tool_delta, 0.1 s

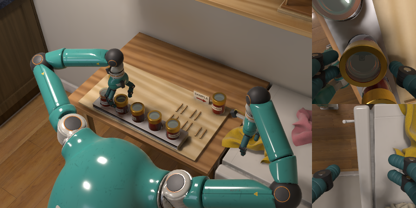R 279 1170 886, 0 100 0, 56 0 83, 63, tips 0 -41 146, 12 40 146, -12 40 147. L -199 1278 1224, 1 100 1, 83 -2 56, 66, tips 0 42 145, 12 -41 146, -12 -41 146. Base. Camera 1383, -3 73 68, 100 4 0

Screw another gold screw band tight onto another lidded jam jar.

R500500500500500500501t500500500i500500500m500500500 L500500500500500500490t500491500i500508500m500508500 B500500500
